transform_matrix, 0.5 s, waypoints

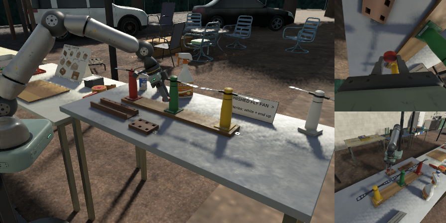R 687 146 157, 41 -5 -91, 14 99 1, 35. Base. Camera 684 -920 566, 1 91 -41, 100 -1 0
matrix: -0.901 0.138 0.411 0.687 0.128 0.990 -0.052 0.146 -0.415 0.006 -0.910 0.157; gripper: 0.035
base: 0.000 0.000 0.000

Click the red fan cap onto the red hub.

matrix: -0.902 0.138 0.409 0.599 0.128 0.990 -0.052 0.306 -0.412 0.005 -0.911 0.224; gripper: 0.026
